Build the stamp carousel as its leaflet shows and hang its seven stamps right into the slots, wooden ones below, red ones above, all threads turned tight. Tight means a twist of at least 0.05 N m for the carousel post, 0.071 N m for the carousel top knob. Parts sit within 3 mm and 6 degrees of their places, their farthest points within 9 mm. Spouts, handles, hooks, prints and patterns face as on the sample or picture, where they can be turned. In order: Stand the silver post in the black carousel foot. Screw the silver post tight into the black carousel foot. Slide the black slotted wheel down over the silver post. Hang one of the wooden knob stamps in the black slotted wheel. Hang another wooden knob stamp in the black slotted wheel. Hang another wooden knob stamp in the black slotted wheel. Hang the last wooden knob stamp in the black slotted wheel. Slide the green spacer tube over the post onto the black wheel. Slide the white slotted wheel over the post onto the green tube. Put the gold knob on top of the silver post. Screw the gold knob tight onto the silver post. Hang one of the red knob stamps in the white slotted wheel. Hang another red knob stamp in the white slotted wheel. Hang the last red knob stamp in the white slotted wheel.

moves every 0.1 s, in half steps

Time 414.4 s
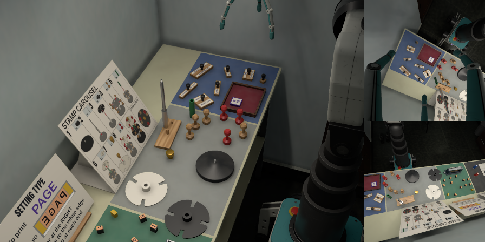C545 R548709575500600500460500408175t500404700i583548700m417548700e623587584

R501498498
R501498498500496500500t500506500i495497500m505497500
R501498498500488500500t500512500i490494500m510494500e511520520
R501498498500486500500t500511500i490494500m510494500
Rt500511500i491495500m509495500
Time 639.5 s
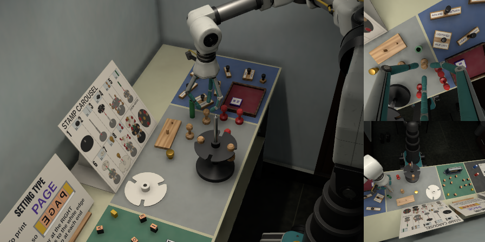C545 R510765538500600500597500522035t500476699i521512699m479512699e589676575

R499522496t500499500i501500500m500501500
R501532496t500503500i495497499m505497499
R501532496t500501500i499499500m501499500
R501526496t500502499i496498499m504498499
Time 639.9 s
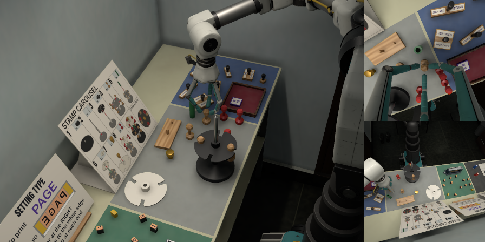C545 R510770538500600500598500522029t500478699i518510699m482510699e588678575

R501516498t500500501i502501501m499501501
R501508498500500500500t500500501
hold
hold
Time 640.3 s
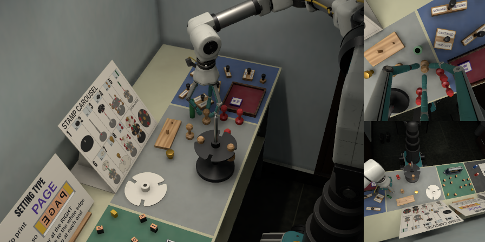C545 R510772538500600500598500522031t500478700i519511700m481511700e588679575

hold
Rt500503500i497499500m503498500
R501496498500502500500t500509500i493496500m507495500
Rt500502499i498499499m502498499
Rt500506498i492495497m508496497
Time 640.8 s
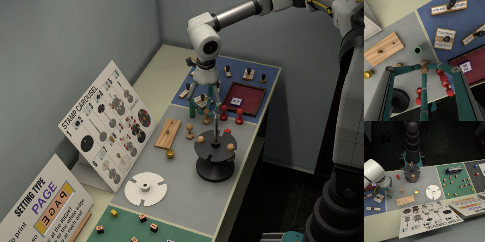C545 R510772538500600500598500522022t500483699i515509699m485508699e588679575

Rt500510496i487493495m513493495
Rt500511497i486492496m514492496
R500492498m513493496
R500484498500498500500
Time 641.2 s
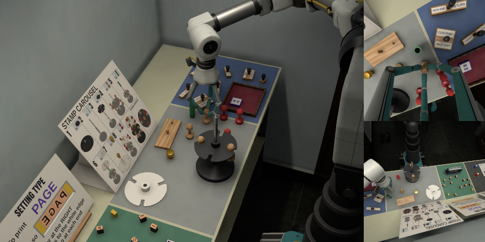C545 R510771538500600500598500521018t500485698i514508699m487507699e588679575

R501466498i487492495m513493495
R504450493e508476506
R518428473500502500500
R533412449500506500500
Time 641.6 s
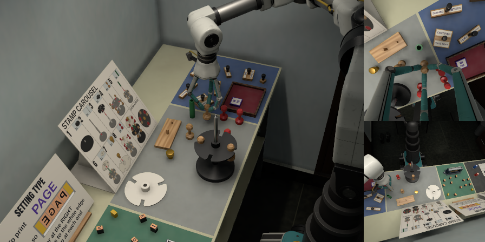C545 R511764536500600500598500522018t500485698i514508699m487507699e589676575

R554412422500508500500
R563424399500510500500
R564450378500510500500
R556474372500510498500
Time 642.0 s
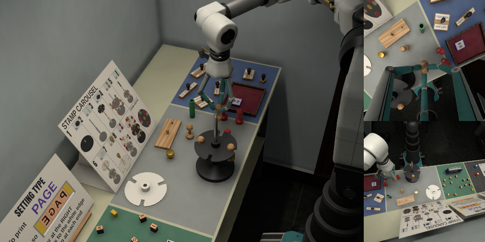C545 R519753523499600500599501517018t500485698i514508699m487507699e590672576

R537492387500508498500
R518500410500506498500
R504502439e462506488
R499500461
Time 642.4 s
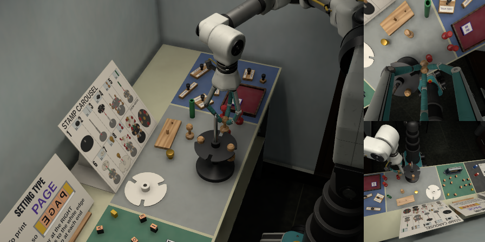C545 R523753507500600500599500513018t500485698i514508699m487507699e582675574

hold
R497498488
hold
hold
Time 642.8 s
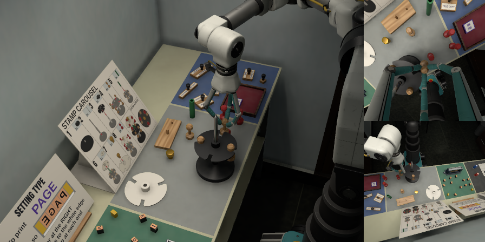C545 R523753506500600500599500513018t500485698i514508699m487507699e580674573

R501498498
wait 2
R500498492
R496498484
R492500473t500509498i486492495
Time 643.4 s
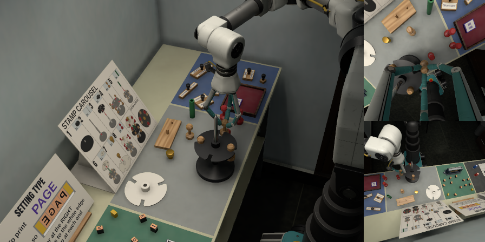C545 R523753505500600500599500513018t500485698i514508699m487507699e579675573

R488502466
R487504460
R487504460
R488506466
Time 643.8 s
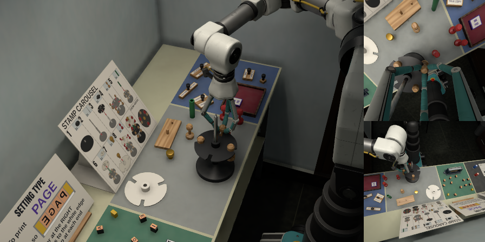C545 R521754499500600500599500513018t500485699i514508699m487507699e574676570

R490506474
R494508483
R498506490
hold
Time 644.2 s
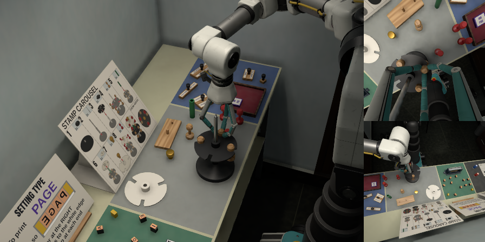C545 R520755497500600500599500513018t500485699i514508699m487507699e571678569

hold
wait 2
Rt500504499i493496498m507497498
Rt500499500i500500501m500500501
Ri501500500m499500500
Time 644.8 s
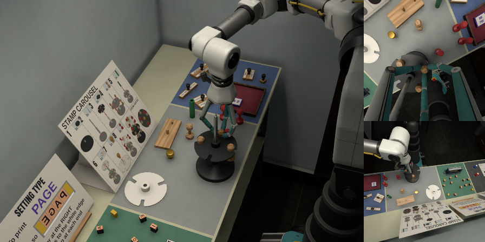C545 R520755497500600500599500513019t500484699i514508700m486508699e571678569

Rt500499500i501501500m499501500
Rt500498500i501501499m498501499
Rt500497500i502501500
R501490498t500492500i507504500m493504500
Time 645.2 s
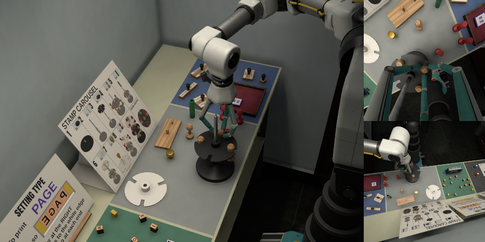C545 R520755497500600500599500513024t500482699i516510699m484509699e571678569

R500480498t500492500m493504500
R498460499502498501500
R493444504502494501500i502501500m498502500
R478440520500486500500
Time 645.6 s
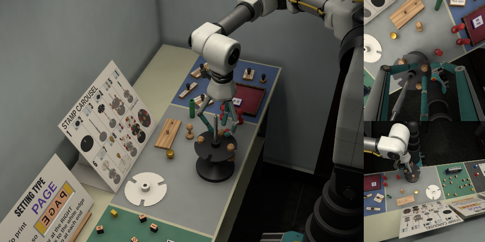C545 R519752497500600500599500514039t500474699i522513700m477513699e570676569

R458450541500480500500
R433476565500474500500
R415504583500466500500
R408538591500460500500
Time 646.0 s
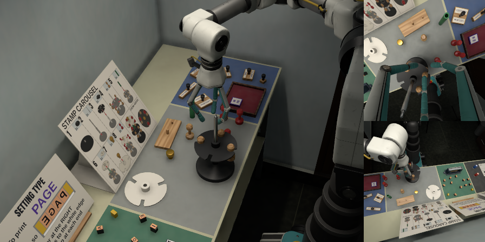C545 R510746505500600500596500527040t500474699i523514700m477513699e571672570

R410562589500454500500
R425582575502456501500e490520492
R442588559502462501500
R463576537502474501500
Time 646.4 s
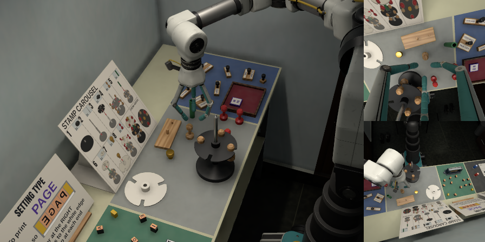C545 R498755517501600500589499546040t500474699i523513700m477513699e569675568

R482556519
R493534506
hold
R500504498
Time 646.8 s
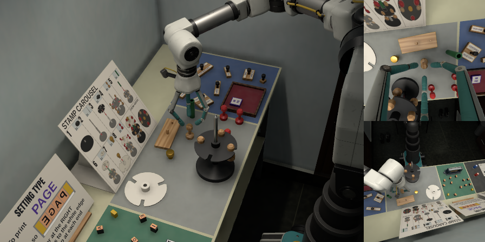C545 R495765520501600500584499554040t500474699i523513700m477513699e568678568

hold
hold
R501504498t500502500i497498500m501499500
R500510498t500504500i496497500m503498500
R500522498t500504500
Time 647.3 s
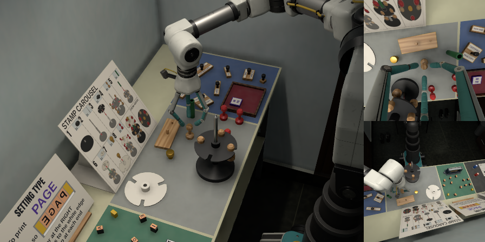C545 R495766521500600500584500553036t500476699i521512700m478513699e569678567

R499530496i496498499m504498500
R499532496t500507498i490495497m509495498
R499526496t500501500i499500500m501500500
R500516498t500498501i504502501m498501501
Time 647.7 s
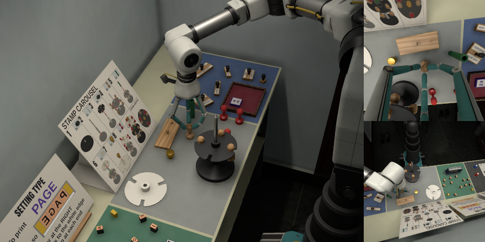C545 R494770520500600500585500553021t500482698i513508698m485509698e568681567

hold
hold
hold
hold
Rt500506500i496498500m505497500
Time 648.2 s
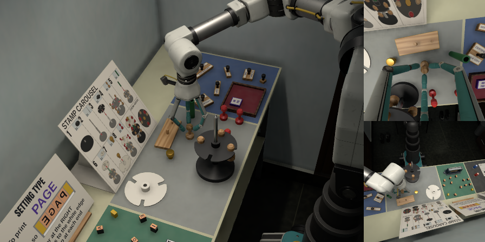C545 R494772520500600500584500553030t500478700i519511699m482511699e568681566

R501498498500498500500t500511500i491495500m509495500
Rt500504499i496498499m504497499
Rt500506498i491495497m509495497
Rt500510496i486492495m514492494
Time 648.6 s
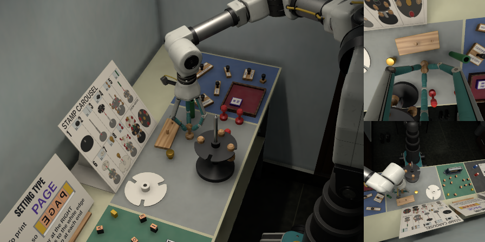C545 R494772520500600500584500554020t500484699i515509699m486508700e568681567

R501496498
R501490498i488493496
R501480498i488492495
R499462496
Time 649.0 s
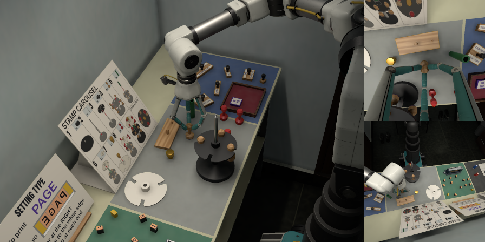C545 R495771520500600500584500554018t500485699i514508699m487507699e568681567

R497444488500498502500
R490424465500490502500
R481414435500480500500
R475416401500470500500
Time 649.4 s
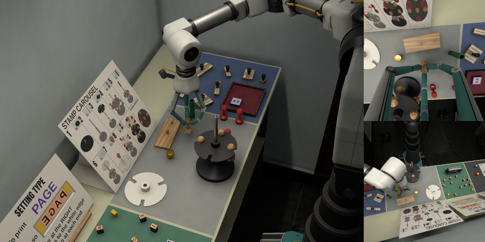C545 R493761516499600500582500558018t500485699i514508699m487507699e566677566

R473428377500464498500
R478444359500462500500
R486458349500462500500
R495472345500462500500
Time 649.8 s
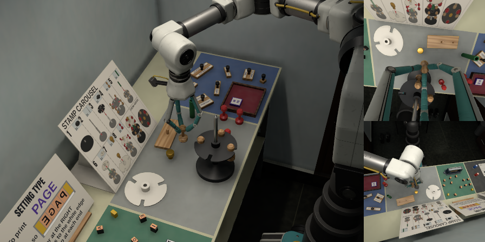C545 R490752496500600500569500572018t500485699i514508699m487507699e553675558

R507484344500462500500e418498429
R526498348500464500500
R545506356500464500500
R565512382500466500500
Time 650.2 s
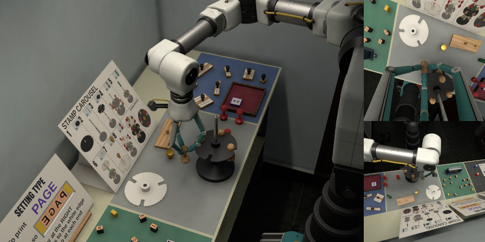C545 R492750473500600500553500585018t500485699i514508699m487507699e540675547

R575514417498470500500
R574512458498476500500
R564508491498484500500
R543502510
